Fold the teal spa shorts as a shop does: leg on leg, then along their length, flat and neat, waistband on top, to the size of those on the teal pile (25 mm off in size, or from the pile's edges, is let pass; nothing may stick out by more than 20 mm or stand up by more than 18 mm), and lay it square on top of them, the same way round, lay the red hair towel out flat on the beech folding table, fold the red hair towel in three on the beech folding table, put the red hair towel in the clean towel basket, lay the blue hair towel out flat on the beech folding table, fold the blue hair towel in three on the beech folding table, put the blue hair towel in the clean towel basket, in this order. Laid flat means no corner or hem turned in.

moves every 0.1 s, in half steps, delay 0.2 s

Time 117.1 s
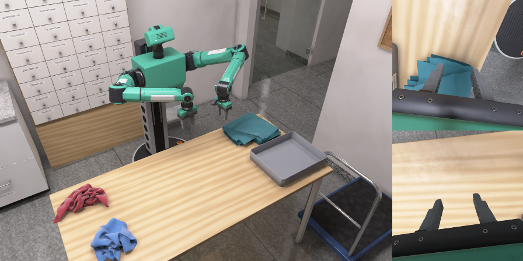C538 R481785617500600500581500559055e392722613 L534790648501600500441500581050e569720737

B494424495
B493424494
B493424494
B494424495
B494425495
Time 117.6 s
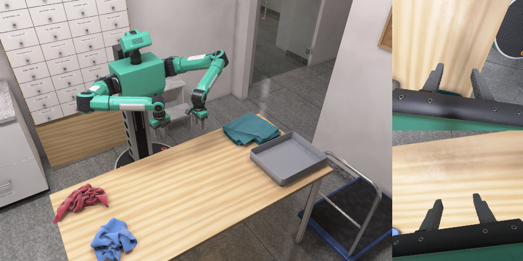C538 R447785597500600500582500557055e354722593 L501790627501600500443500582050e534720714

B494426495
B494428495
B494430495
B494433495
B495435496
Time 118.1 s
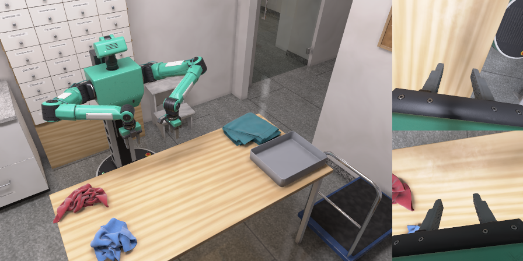C538 R406785575500600500583500555055e317722574 L461790604501600500444500583050e499720692

B495438496
B495441496
B495445496
B496449496
B496453496
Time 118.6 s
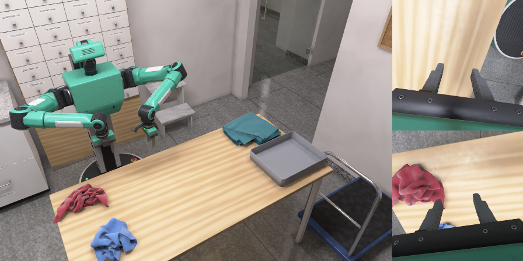C538 R375785558500600500584500554055e285722559 L429790586501600500446500584050e469720673

B497457497
B497462498
B497467498
B497472498
B498476498
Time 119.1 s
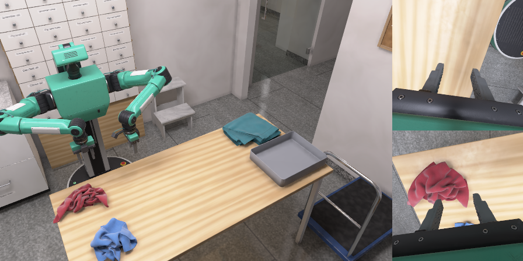C538 R352785547500600500585500553055e262722548 L408790574501600500447500585050e447720660

B499482499
B499487499
B499492499
hold
hold
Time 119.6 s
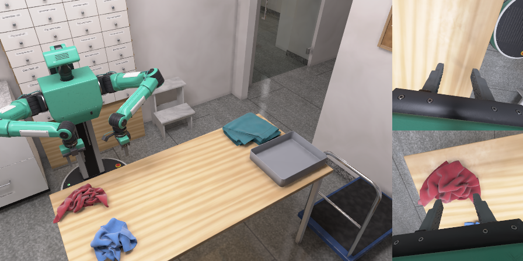C538 R342785542500600500585500553055e250722543 L398790569501600500447500585050e436720654

hold
hold
hold
R495502496500502500505 L495502496500506500510
R492508489500506500500 L493506488500512500500
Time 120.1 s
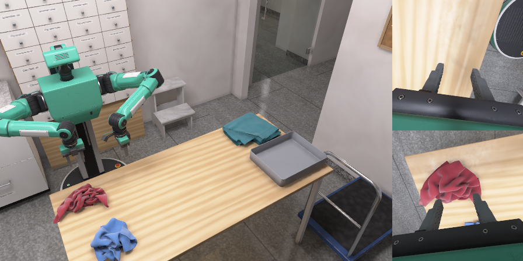C538 R342785542500600500585500553055e250722543 L398790569501600500447500585050e435720653

R490512481500508500500 L490510481500518500500
R489514474500510500500 L487512475500522500500
R485518472500512500500 L484514470500526500500
R482522467500514500500 L483518464500530500500
R480526463499516498500 L481520460498534501500
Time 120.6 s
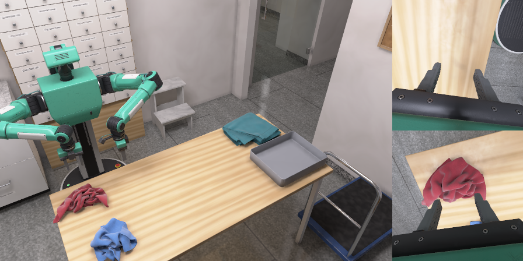C538 R340788537500600500588500547060e248723542 L395792564501600501460500592060e434722649

R481526460499518498500 L480522459498538501500
R481526460500518500500 L482520458500538500500
R481524460500516500500 L480520459500536500500
R480526459500516500500 L480520459498536501500
R480526459500518500500e496512497 L480522459498538501500
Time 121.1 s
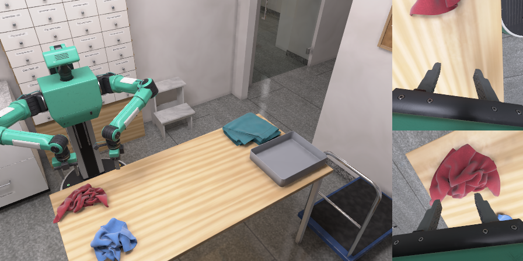C538 R335795527500600500594500533060e244728541 L391798552500600501492499600060e428728639

R481526460498518501500 L483522459500538500500
R481524460497516499500 L483522459500538500500
R481524460499516498500 L480520459498536501500
R481526460500518500500 L480522459498536501500
R483526459500518500500 L482522458499538498500
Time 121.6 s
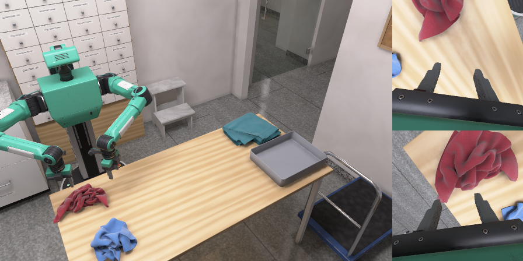C538 R330802515500600500598500518060e242731540 L386804541500600501526499596060e420736629

R484526461500516500500 L483522459499538498500
R482524462500516500500 L482520462498534501500
R484522466498514501500 L483518464498532501500
R487518471498512501500 L486514469498528501500
R488516477500512500500 L489512474500524500500
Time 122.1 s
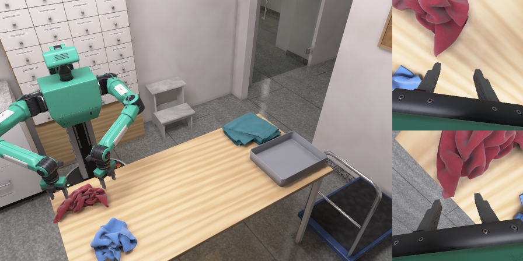C538 R325810504500600501600500503060e241736539 L381810529500600500556500583060e410743619

R490512481499510498500 L491510480500520500500
R492508486499506498500 L492508486500516500500
R496502493 L497504495
L500498500497502499500
R502498504498500501500
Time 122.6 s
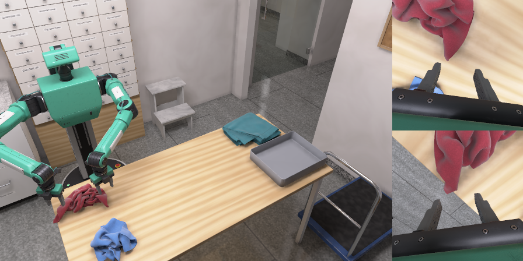C538 R322814498500600500600500494060e240739539 L378814523500600501571500570060e401748614

hold
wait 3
R500496504 L500498504
hold
R502496504
hold
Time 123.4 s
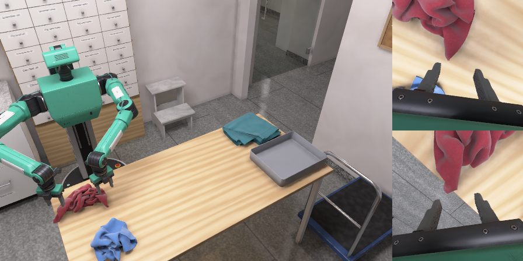C538 R323814498500600500600500494060e240739539 L378814523500600500571500570060e401748614

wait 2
R499498503502502499495 L501496511499496503500
R497500504504506498500 L500494516498490505500
R497504504504508498500 L500492521497486506500e524492515
R496504502504508498500 L497492524495484507500
R496504500505510497500 L496490527493482508500
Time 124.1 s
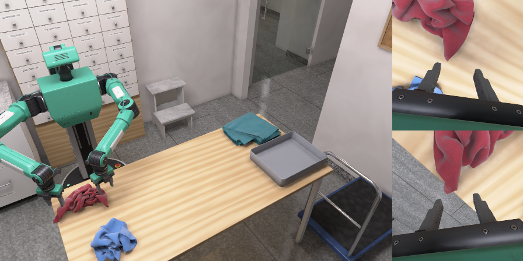C538 R323814498501600501600499492055e240739539 L378813524498600499569502573060e403747615

R496506500507512496500 L498490530494478510500
R495508503507512496500 L497488533493476513500
R495508503508514494500 L497488536491474514500
R495510503508514494500 L496488539491470514500
R492510502509516495500 L497488540491468516500
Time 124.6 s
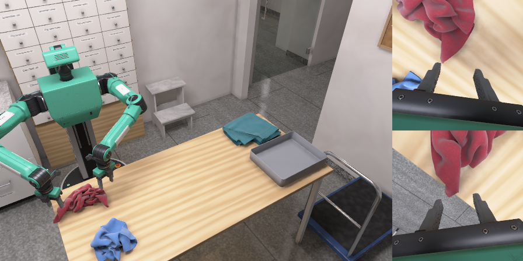C538 R321816497504600506598497483055e239741538 L377811531491599493554511583060e414744622

R493510499511518494500 L497488540491468516500
R493510499510518493500 L497488540491468516500
R494512501510516493500 L497490540491466516500
R492510502511516494500e499510498 L497490540491466516500e539494547
R494510501511518494500 L497490540491468516500e535494545
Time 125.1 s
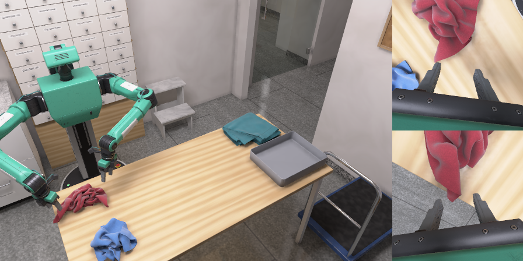C538 R320820497511598514594494468055e236745538 L376809540481596480526524593060e428742635

R493510499509518495500 L497492538491468516500e533496544
R493510499508516494500 L497494538491466516500
R494510501510516493500 L497494538491468516500
R492510502511516494500 L496496539493472522500
R491510500511518494500 L493496538495474528500
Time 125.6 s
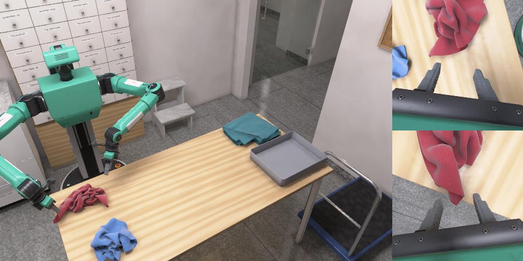C538 R318823497519596520588493453055e233748538 L375807550476590465492534594060e438740648

R493510499510518493500 L493496538495476530500
R496510500510518493500 L493496538495476530500
R494510501511516494500 L495496537495476530500
R491510500511516494500 L494496535495476530500
R492510498509516495500 L494496535495478530500
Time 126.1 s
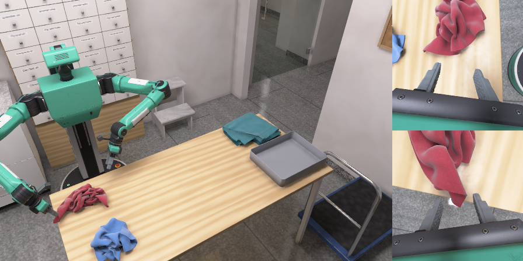C538 R316826496528592525579493439055e229752539 L373806559465581453461533586060e446744661

R493510499508518494500 L494498535495478530500e517520545
R496510500510518493500 L496496534495476530500e515520544
R493510499511516494500 L494496535497476529500
R492510498509516495500 L495498532496478527500
R493508499508514494500 L495498530495480525500
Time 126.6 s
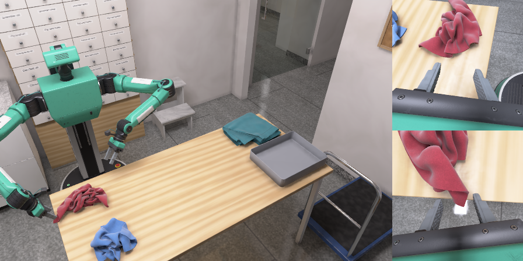C538 R314829496538588529568495427055e226756540 L372805568456568442436522574060e451749674

R496506500508512494500 L495498525496482522500
R496506500507512496500 L496498522497484520500
R496506500505510497500 L497500520498486517500
R496504500505510497500 L498498517497488515500
R497502499505508497500 L497498515498490513500
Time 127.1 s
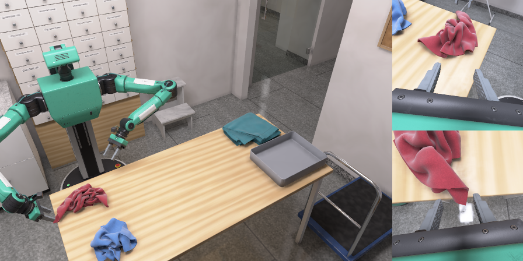C538 R312832495545584530558498418055e223759540 L371805575454556432421508560060e454758685

R497502499504506498500 L498498513498492510500
L499498507498496505500
hold
hold
hold
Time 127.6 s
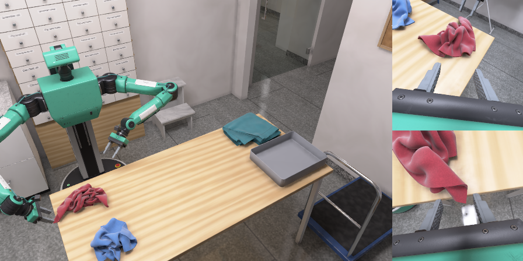C538 R312833494549582530552500415055e222761541 L371805578454550427416500554060e454764691

hold
hold
R499498503 L496500502
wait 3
R499498503504504500485
R498498501509506500500
R497498499513508502500
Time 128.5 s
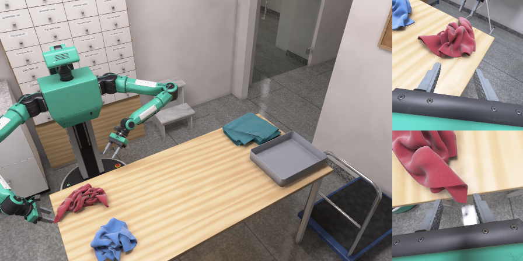C538 R312833494549582530553500415055e222761541 L371805578454550427416500554060e454765691

R498498496515510503500
R498498496520514503500e526506493
R496500497522516504500
R496500497525516505500
R496502497527518504500
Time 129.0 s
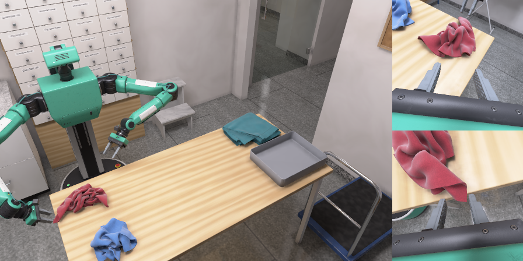C538 R311834493550579536546510412040e225762540 L371805578454550427416500554060e454765691

R498502496530520505500
R496500497530520505500
R496500497530520505500
R497502499531520504500
R498500501531520504500
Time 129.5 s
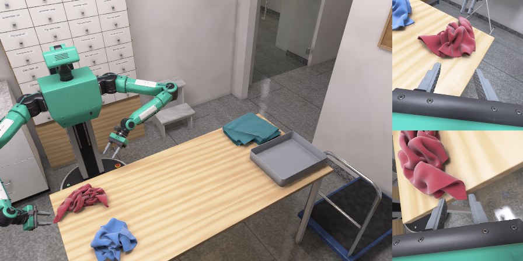C538 R310834492554570547529537412040e230766539 L371805578454550427416500554060e454765691

R498502501531520504500
R498502501531520506500
R496502502531520506500
R496502502530520505500
R498502501531520504500
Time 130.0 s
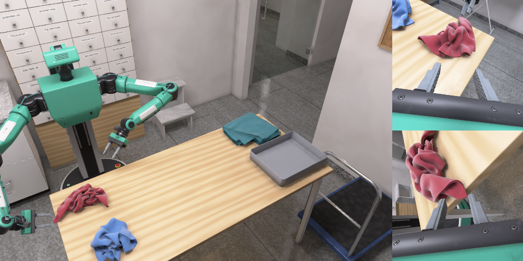C538 R310835491561558555511562422040e235772539 L371805578454550427416500554060e454765691

R498504501531520504500
R498504501530520505500
R499504503530520505500
R498502501531520504500
R498504501530520505500
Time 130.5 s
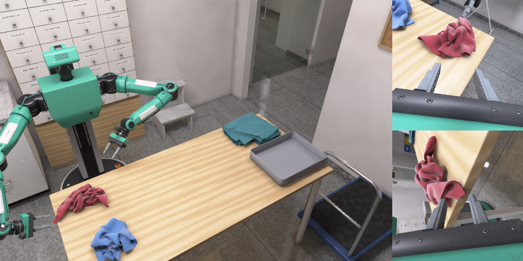C538 R309837491569545557495582443040e238778540 L371805578454550427416500554060e454765691

R500504500530520505500
R498504501527518504500
R499504503524516503500
R499502503520514503500
R501502502518512504500
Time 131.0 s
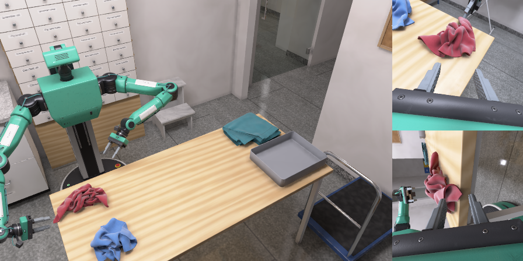C538 R309838490577532554483594469040e239783541 L371805578454550427416500554060e454765691

R500500500515510503500
R501502502510506502500
R499500503504504500500
Re512498498
R499496503
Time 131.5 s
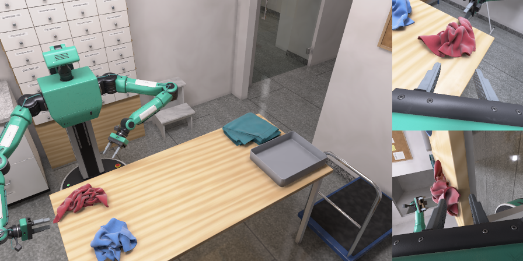C538 R309840490582526551478596486040e238786542 L371805578454550427416500554060e454765691

hold
hold
R501498506500500500488
R505498509
R508500511
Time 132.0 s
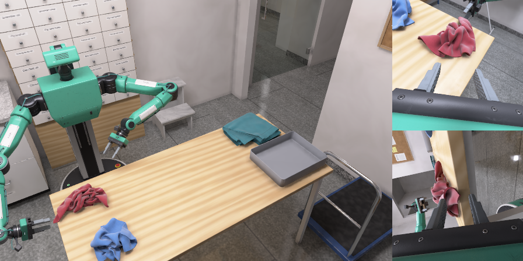C538 R309840490582526550478597486040e238785542 L371805578454550427416500554060e454765691

R511500512
R512498514
R516496517
R516496517
R514494513
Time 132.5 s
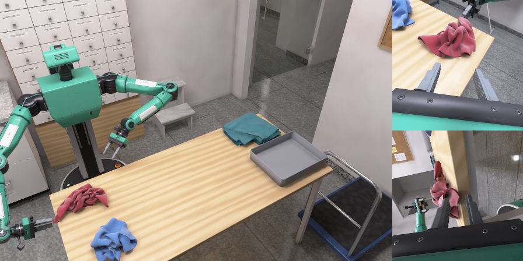C538 R312840492582526551478597487028e236784542 L371805578454550427416500554060e454765691

R509490509
R506486506
R503482505
R503478505
R505480504
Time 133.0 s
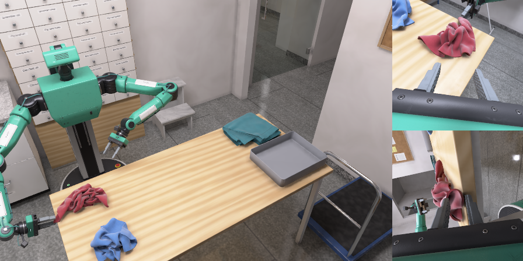C538 R315839494582526551478597487028e234783542 L371805578454550427416500554060e454765691

R506486506
R506492508
R506496508
R506496506
hold
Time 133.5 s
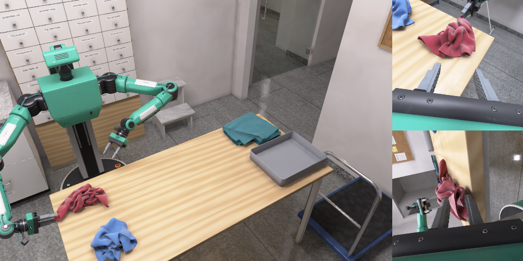C538 R316835495582526551478597487028e231781542 L371805578454550427416500554060e454765691

hold
hold
R503498501
R506498499
R508498498
R508496498
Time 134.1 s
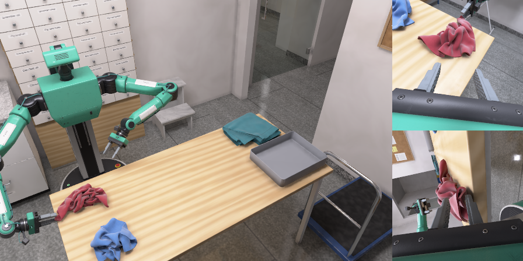C538 R317835495582526550478597486028e232780542 L371805578454550427416500554060e454765691

hold
hold
hold
R498500501500500500472
hold
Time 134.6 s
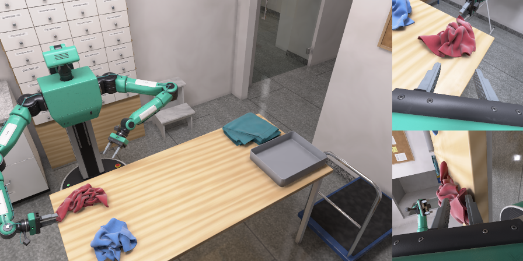C538 R319835495582526551478597487028e234781542 L371805578454550427416500554060e454765691

R499502503
R499504503
R499504503
R499502503
R499502503
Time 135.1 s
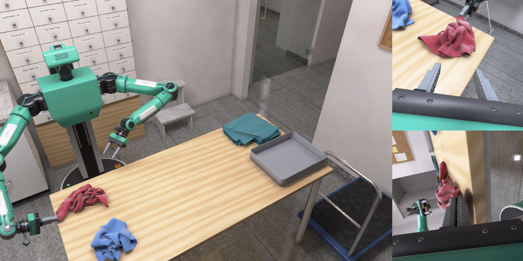C538 R318836494582526551478597487002e234782542 L371805578454550427416500554060e454765691

R499502503
hold
hold
hold
R501494502495498498500
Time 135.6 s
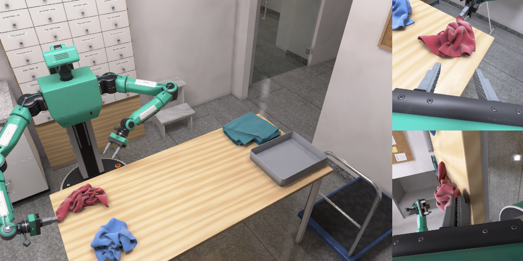C538 R319837494582525551478597487002e235782542 L371805578454550427416500554060e454765691

R500490500491496496500
R500486500487496493500
R502486499482494492500
R502482499478492489500
R503478501475492486500
R503476501474490485500
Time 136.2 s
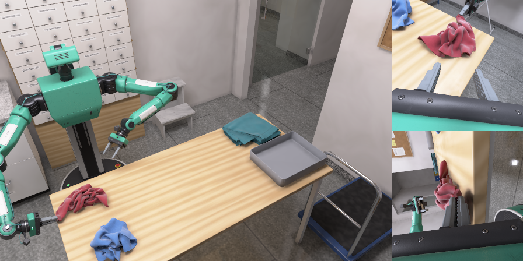C538 R319835494582526551483596477002e235782542 L371805578454550427416500554060e454765691

R503472501471490484500
R503470501468488483500
R503468501467488481500
R502468504468488483500
R503468505468490483500
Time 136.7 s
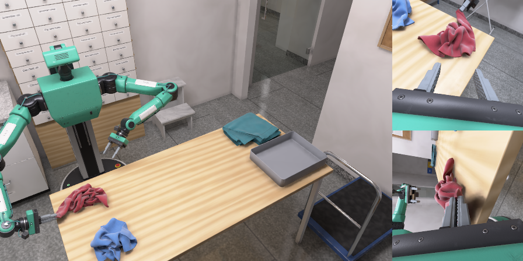C538 R320829493581528552499588453002e233779541 L371805578454550427416500554060e454765691

R504466507468490483500e493482495
R506464508470488482500
R505462509470488482500
R506464511468488483500
R507462512468490483500
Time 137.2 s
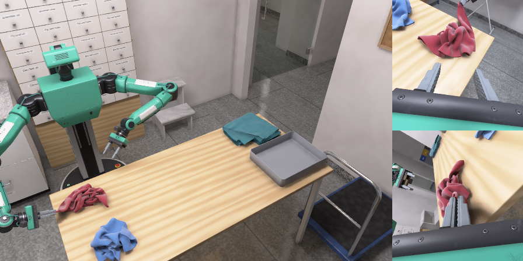C538 R321821494580530552518570431002e230775541 L371805578454550427416500554060e454765691

R508460514468490483500
R509460516470488482500
R509458518469488480500
R509458518468488483500
R509456518468490483500
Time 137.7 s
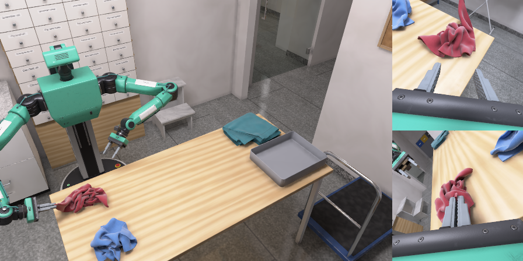C538 R323811497580532551535544417002e225771541 L370805578454550427416500554060e454765691

R510460519471490484500
R508464519475490486500e495484498
R507466517480492488500
R508470514483494489500
R505476513484494491500
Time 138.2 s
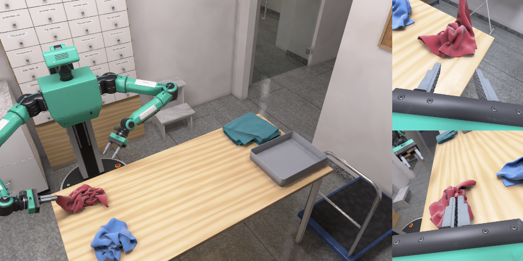C538 R325801501580534550548515414002e220768542 L371805578454550427416500554060e454765691

R504480512487494493500
R502488508493498495500
hold
hold
hold
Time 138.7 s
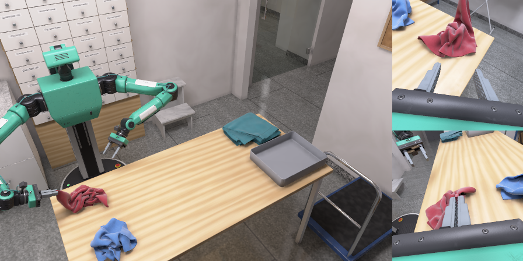C538 R327796503580534549552500415002e218766542 L371805578454550427416500554060e454765691

R504484507
R507466510498500501500
R510450515497500504500
R513438520
R515426524
